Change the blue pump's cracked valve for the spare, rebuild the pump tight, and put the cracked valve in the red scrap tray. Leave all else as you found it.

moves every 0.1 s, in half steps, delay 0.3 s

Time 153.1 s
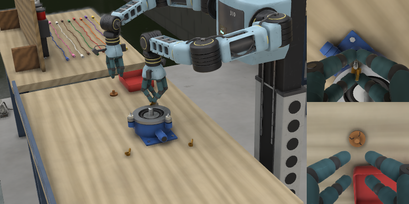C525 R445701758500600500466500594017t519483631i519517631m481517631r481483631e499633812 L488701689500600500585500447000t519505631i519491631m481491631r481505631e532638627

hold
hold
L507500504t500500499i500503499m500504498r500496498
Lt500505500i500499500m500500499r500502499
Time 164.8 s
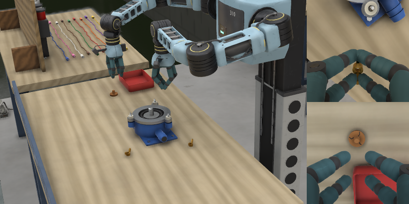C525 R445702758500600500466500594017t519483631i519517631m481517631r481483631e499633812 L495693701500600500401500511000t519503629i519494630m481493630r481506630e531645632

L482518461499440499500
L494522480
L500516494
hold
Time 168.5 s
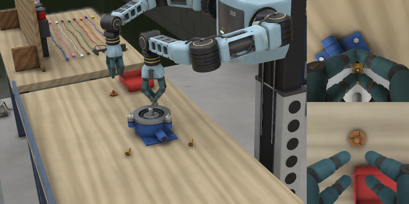C525 R445702758500600500466500594017t519483631i519517631m481517631r481483631e499633812 L487701690500600499593500464000t519503629i519494630m481494630r481507630e531639628

hold
hold
hold
hold
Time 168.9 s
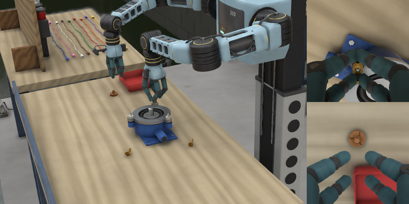C525 R445702758500600500466500594017t519483631i519517631m481517631r481483631e499633812 L488701690500600499570499429000t519503629i519494630m481494630r481507630e532638628

Lt500477484i500536470m500535471r500465472
Lt500491493i500520486m500520487r500480487
Lt500508500i500497498m500497498r500502498
Lt500514502i500487501m500489501r500511501
Lm500487501r500512501
Lr500510502
L503498497m500496501r500504501
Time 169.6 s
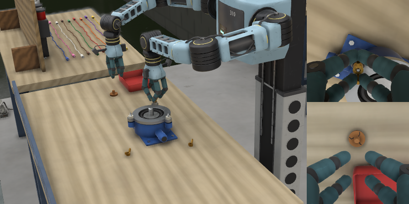C525 R445702758500600500466500594017t519483631i519517631m481517631r481483631e499633812 L488701690500600499570499429000t519508629i519494629m481492629r481509630e532638628

L503498497
L501494499500476500500r500499500
L500486500500430500500
L499480501500388500500
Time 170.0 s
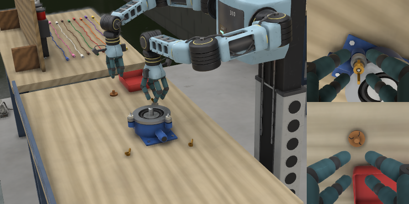C525 R445702758500600500467500594017t519483631i519517631m481517631r481483631e499633812 L488700690500600499570499429020t519518631i519482631m481481631r481519631e532638628

L496476502500364500500
L494480500500356500500
L494486500500354500500
L493492499500354500500e500510503
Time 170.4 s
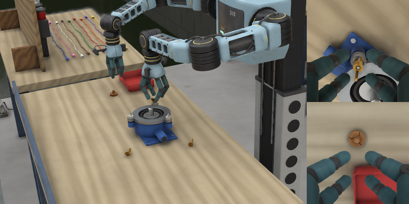C525 R445702758500600500466500594017t519483631i519517631m481517631r481483631e499633812 L487699690500600499589499454020t519518631i519482631m481482631r481518631e531638628

L494496497500354500500e500512503
L491498495500354500500
L494498492500354500500
L495498490499354501500
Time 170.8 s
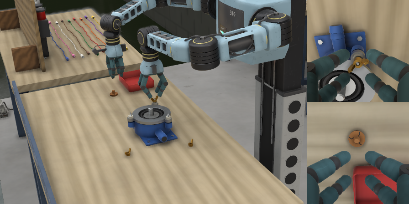C525 R445702758500600500466500594017t519483631i519517631m481517631r481483631e499633812 L486696691501600500589499546020t519518631i519482631m481482631r481518631e531638629

L498498487499354501500
L500500486499354501500
L501500484500354500500
L505500483500354500500
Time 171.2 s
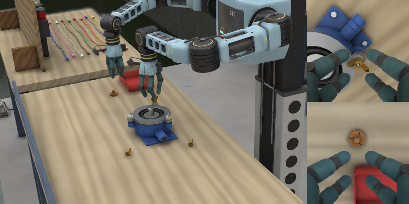C525 R445702758500600500466500594017t519483631i519517631m481517631r481483631e499633812 L484696689501600500524499597020t519518631i519482631m481482631r481518631e531639629

L509498484500354500500
L514498485500354500500
L515498487500354500500
L518500490500354500500
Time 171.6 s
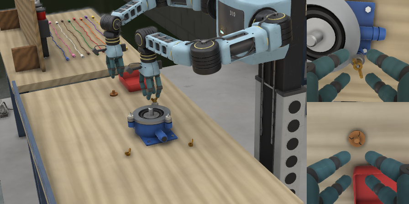C525 R445702758500600500466500594017t519483631i519517631m481517631r481483631e499633812 L484696687500600501451499587020t519518631i519482631m481482631r481518631e532640627

L521500495500354500500
L523500499500354500500
L523498502500354500500
L521498506501354499500
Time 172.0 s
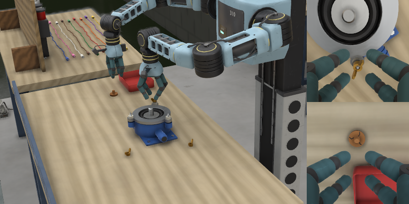C525 R445702758500600500466500594017t519483631i519517631m481517631r481483631e499633812 L486696685499600501401499510020t519518631i519482631m481482631r481518631e534642624

L520500511501354499500
L517504514501354499500e499526513
L513512518499354499500
L510518518500380500500
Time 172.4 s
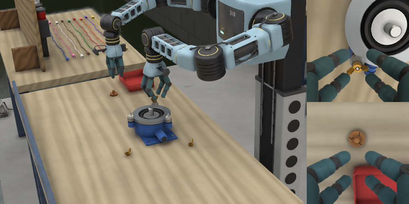C525 R445702758500600500466500594017t519483631i519517631m481517631r481483631e499633812 L489696685499600500420499440020t519518631i519482631m481482631r481518631e535644623

L506524511500426500500
L503520500500494500500
L500512489500562500500
L497504480500612500500
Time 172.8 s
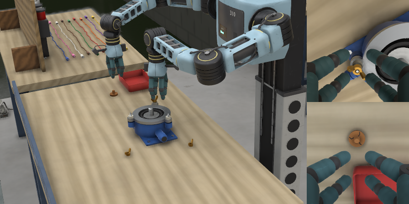C525 R445702758500600500466500594017t519483631i519517631m481517631r481483631e499633812 L491698688500600499490499401020t519518631i519482631m481482631r481518631e535648626

L494500478500638500500
L489498479500646500500
L487498482500648500500
L483500486500648500500
